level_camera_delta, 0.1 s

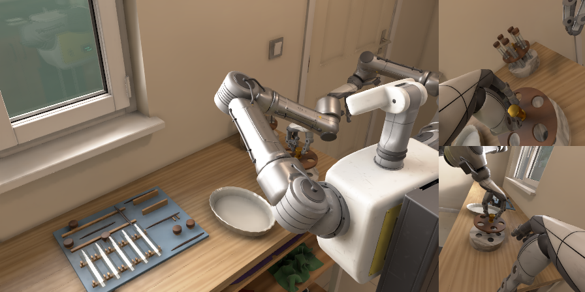R 459 775 1409, -12 93 -35, -97 -18 -16, 104, tips 9 -10 133, 25 112 135, 6 113 135, -11 113 131. L 287 812 1250, -1 100 0, 66 0 -75, 23, tips 15 -28 134, 26 -66 136, 6 -67 136, -11 -44 71. Base. Camera 1799, 0 54 84, 100 1 0

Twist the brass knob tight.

R500500500500500500500t500500500i500500500m500500500r500500500 L501501499500548499483t501487497i499505498m500503498r500500497 B500500500
